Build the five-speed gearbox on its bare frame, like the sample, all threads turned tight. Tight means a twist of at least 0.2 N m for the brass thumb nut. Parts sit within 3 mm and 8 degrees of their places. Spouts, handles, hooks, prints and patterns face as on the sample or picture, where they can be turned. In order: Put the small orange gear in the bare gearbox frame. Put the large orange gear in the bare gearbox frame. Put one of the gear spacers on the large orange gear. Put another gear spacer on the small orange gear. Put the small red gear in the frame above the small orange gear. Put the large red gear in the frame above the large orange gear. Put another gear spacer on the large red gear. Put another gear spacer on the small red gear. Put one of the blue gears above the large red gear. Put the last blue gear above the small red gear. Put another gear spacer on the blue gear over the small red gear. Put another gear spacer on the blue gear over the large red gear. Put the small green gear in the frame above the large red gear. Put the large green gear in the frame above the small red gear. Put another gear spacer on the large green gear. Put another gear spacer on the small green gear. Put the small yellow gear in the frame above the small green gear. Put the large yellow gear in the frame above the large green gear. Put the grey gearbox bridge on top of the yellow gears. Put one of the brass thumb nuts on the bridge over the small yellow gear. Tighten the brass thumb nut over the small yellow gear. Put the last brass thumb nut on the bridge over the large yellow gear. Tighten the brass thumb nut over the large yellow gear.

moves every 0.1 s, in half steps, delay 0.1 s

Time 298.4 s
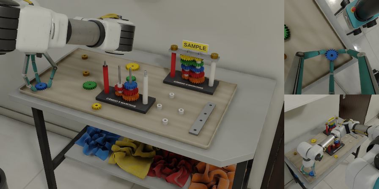C533 R402678540500600500400500502047t500471699i526515699m474515699e480605491

Rt500501500i501500500m503498500
Rt500501500i500499500m500500501
Rt500505499i494496499m505497499
Rt500510497i488493497m510494497
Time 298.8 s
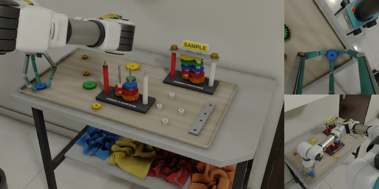C533 R402678540500600500400500502043t500473700i526515699m476514700e480605491

Rt500512497i484491496m513492496
Rm512494496
Rt500509498
Ri487490496m512496497
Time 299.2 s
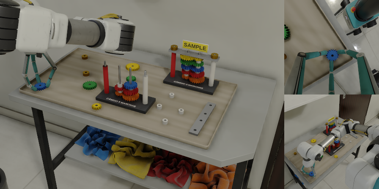C533 R402678540500600500400500502038t500477699i524515699m478512699e480605491

hold
hold
R498486499
R498472499500504500500
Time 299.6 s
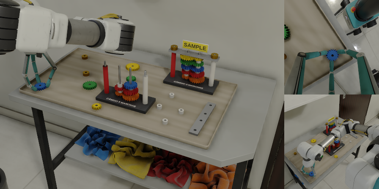C533 R402678540500600500400500502038t500477699i524515699m479512698e480605491

R500458500500514500500
R503454497498526499500e509480503
R508450496500538500500
R512448496500546500500
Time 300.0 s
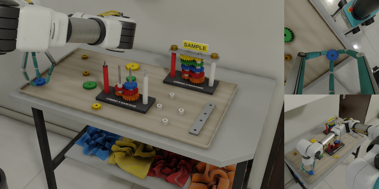C533 R403671540500600500401500511038t500477699i525514699m479512698e480603492

R519450494500550500500
R523450493498550499500m511497497
R527454490498550499500
R530454491500550500500
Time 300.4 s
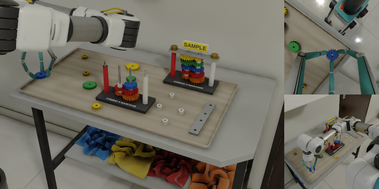C533 R406664539500600500407500538038t500477699i525514699m479513698e483600491

R533458490500550500500e533460484
R533458490500550500500e537450485
R535460489498550499500e536454483
R536462487498550499500
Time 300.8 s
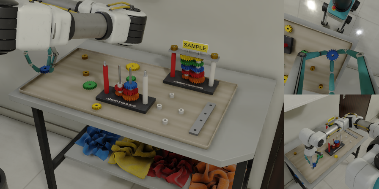C533 R412657538500600500422500562038t500477699i525514699m479513698e488595488

R540464488500550500500i485491495
R540466488500550500500
R540466488501550498500e531476472
R540466488499550497500e534454476
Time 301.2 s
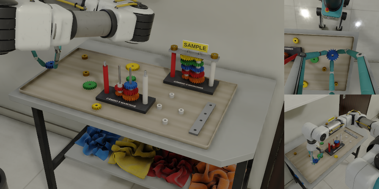C533 R419651536499600500443500582038t500477699i525514699m479513698e493592484

R540466488498550499500e535452472
R540468488500550500500e534462469
R542470487500550500500
R542470487500550500500
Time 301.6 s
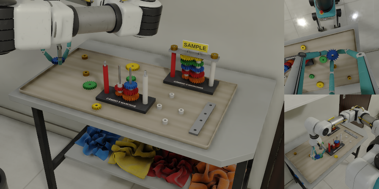C533 R426646534500600500468500595038t500477699i525514699m479513698e498585480

R544470490500550500500t501507498
R544470490500550500500
R544472488499550497500
R544472488499550497500
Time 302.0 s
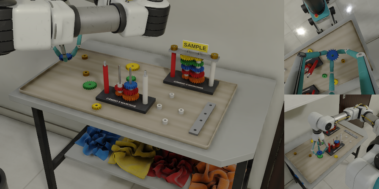C533 R433642532500600500496500600038t500477699i525514699m479513698e502582475

R544474488498550499500
R544474488500550500500t501507498i484492495m510497497
R546474488500552500500
R544476488501550498500
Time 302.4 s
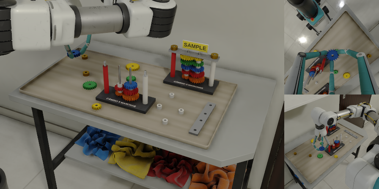C533 R441638530500600500524500597038t500477699i524515699m479513698e506580469

R546476488501550498500
R546478488501550498500
R547478486500550500500
R547480486500550500500
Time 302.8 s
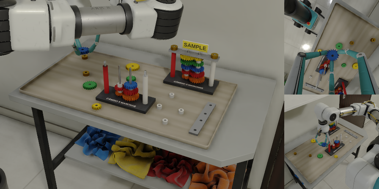C533 R449634528500600500551500586038t500477698i524515699m479513698e509578463

R547480486500550500500
R549482487500550500500t501507499i485490496m511498498
R549484487500550500500
R549486487500550500500
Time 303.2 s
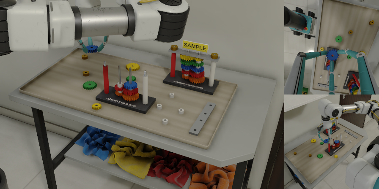C533 R457631526500600500573500568038t500477699i524515699m479513699e512577456

R549490487499550497500e515488456
R549492485499550497500
R549496485501550498500
R549500485500552500500
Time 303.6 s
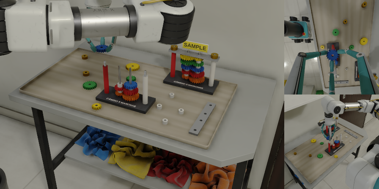C533 R466630524500600500589500545038t500477699i525515699m479513699e514575450

R548508485500552500500
R546514484500550500500
R541522484501550498500
R535528484501548498500
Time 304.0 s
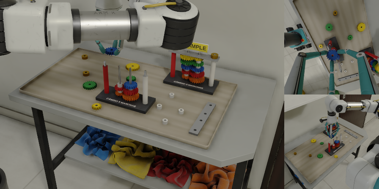C533 R474632522500600500599500517038t500477699i525515699m479513699e516575443

R525532488500544500500
R518532489500538500500
R509526492500530500500
R503518497501520498500
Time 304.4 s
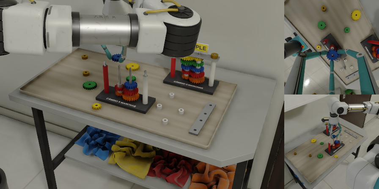C533 R479637519500600500600500493038t500477699i525515699m479513699e517577438

R499510497
R496508499
R498504499500502500500
hold
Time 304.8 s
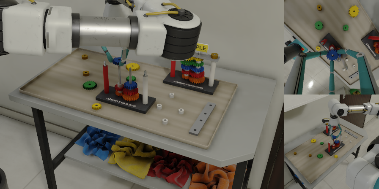C533 R479639519500600500599500486038t500477699i525515699m479513699e517579437

hold
hold
R496500499500504500500
R495504496500506500500
R495510496500508500500
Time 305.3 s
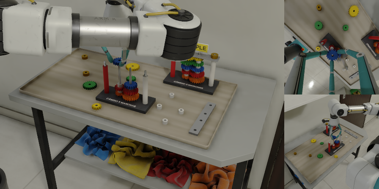C533 R479640519500600500599500485038t500477699i525515699m479513699e517579437

R495514496
R496518499
R496524499
R498540499
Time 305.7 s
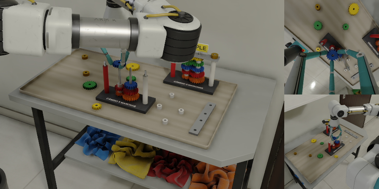C533 R479642519500600500598500482038t500477699i525515699m479513699e517580436

R498554499e499518491
R498564499
R498562499
R496550499
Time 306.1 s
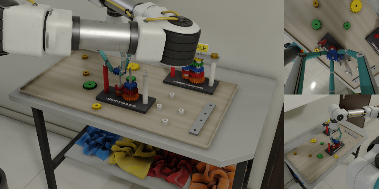C533 R479650519500600500598500482038t500477699i525515699m479513699e516583435

R496534499t501506498i484491495m511498497
hold
hold
R498500499
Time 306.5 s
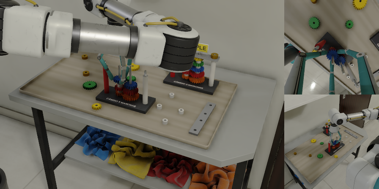C533 R479657519500600500598500482038t500477699i525515699m479513699e516586435

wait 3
R497498501
R497502501
R497506501
R498508499
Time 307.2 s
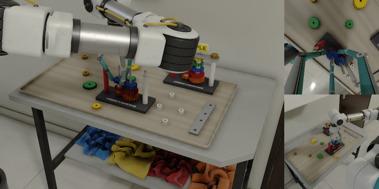C533 R479658519500600500598500482038t500477699i525515699m479513699e516586435

R496510499
R496510499
R496508499
hold
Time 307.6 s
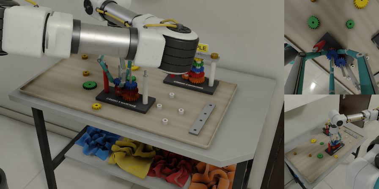C533 R479660519500600500598500482038t500477699i525515699m479513699e516587435

R498500499
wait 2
Rt500503500i492496498m506499499
R498496499t500501500i500500501m500500501
R498488499t500499500i501500500m499501500
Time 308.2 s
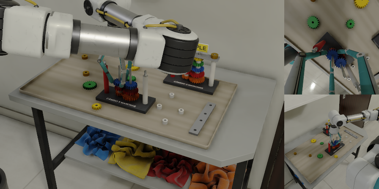C533 R479660519500600500598500482039t500476699i525515699m479513699e516587435

R498474499t500498500i501500500m499501500
R498448499i501501499m498501499
R496424499t500497500i502501500
R496406501t500490500i507504500m492504500
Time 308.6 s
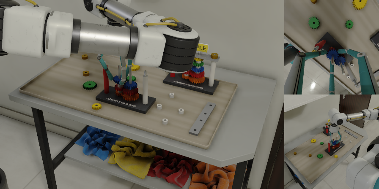C533 R479656519500600500598500482044t500474699i527516699m477515699e516586435

R496404499i506503500m492504501
R498418499t500493500i503501500e505460504
R498440499
R498466499i499499500m499500500
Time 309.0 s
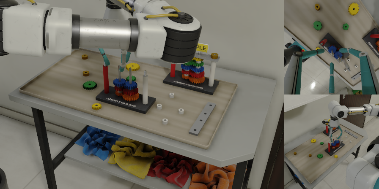C533 R479641519500600500598500482061t500464699i533519700m469519700e517580436

hold
hold
hold
hold
R509492503t500505501i495497500m505497500
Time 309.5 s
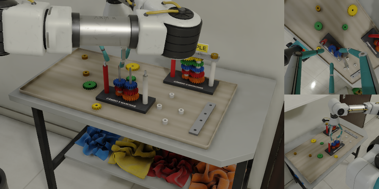C533 R479639519500600500598500482061t500463699i532518700m469519700e517578436

R525490507500496500500t500510501i490495500m510494500
R559490514500490500500t500512500i489494500m510494500
R587498517500484500500t500502500i498499500m501499500
R611516521501480498500t500506498i493496498m507496498
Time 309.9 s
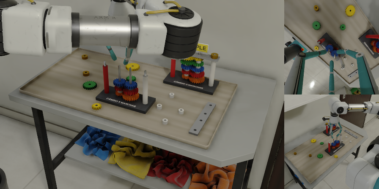C533 R485638520500600500599500485038t500475700i522513700m478513700e517577436

R620540520501476498500t500503500i498499500m502499500
R619564517501476498500t500505500i496498500m504498500
R614582513501476498500t500500501m501499500
R603598508501476498500t500505498i492495498m508495498
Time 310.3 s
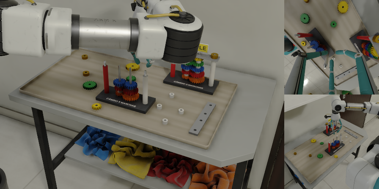C533 R504645524499600500600501498031t500478699i519511699m481511699e517579433

R594606504501474498500t500502500i499499500m501499500e495530496
R582602502501476498500t500505499i495497499m505497499e495526502
R570590499501480498500t500498501i503502501m496502501
R551568498501486498500m497502501
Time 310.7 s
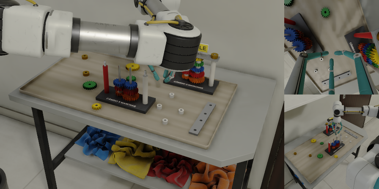C533 R520662525499600499599501511021t500482699i515508698m486508698e516584433

R537546496501490498500
R522526499503494499500
R513512498503496499500
R504506499
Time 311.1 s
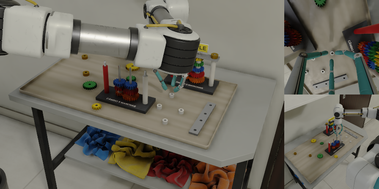C533 R526670524500600500599500517028t500479699i517510699m482510699e516586433

hold
R498498499
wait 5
R496494499
hold
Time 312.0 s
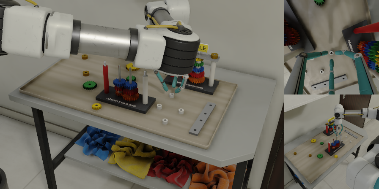C533 R527671524500600500598500518028t500479699i518510699m482510699e516587433

hold
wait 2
R498506499
R498514499
R498526499498498499500
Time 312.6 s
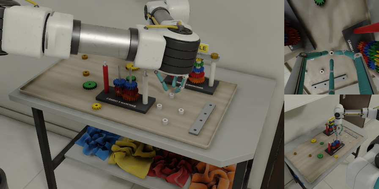C533 R527670524500600500598500518028t500479699i518510699m482510699e516587433

R498532499
R498530499
R498524499
hold
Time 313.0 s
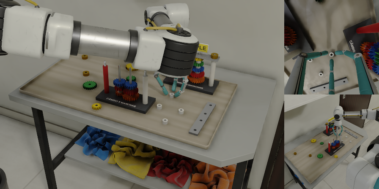C533 R527675524500600499598500518028t500479699i518510699m482510699e515589434

hold
hold
hold
Rt500504500i497498500m504498500
hold
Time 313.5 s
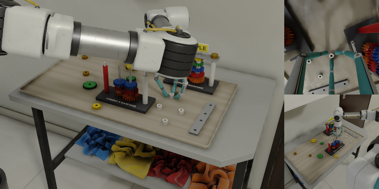C533 R527677524500600500598500518028t500479699i517510699m482510699e515590434

Rt500504500i496498500m504498500
Rt500504500i497498500m504498500
Rt500504500i497498500m504498500
Rt500504500i497498500m504497500
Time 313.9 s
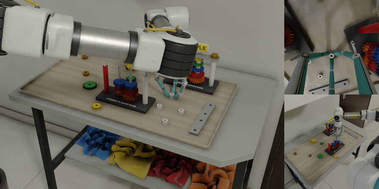C533 R527677524500600500598500518017t500485699i513508699m487508699e515590434

Rt500501500i500500501m500499500
Rt500504499i495497498m505496498
Rt500508497i489494496m511494496
Rt500511496i486492494m514492494
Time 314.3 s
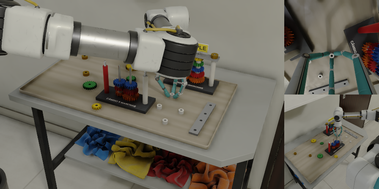C533 R527677524500600500598500518015t500486700i512507699m488507700e515590434

R496490499
R496480499
R494456500502494501500
R488428498502486501500
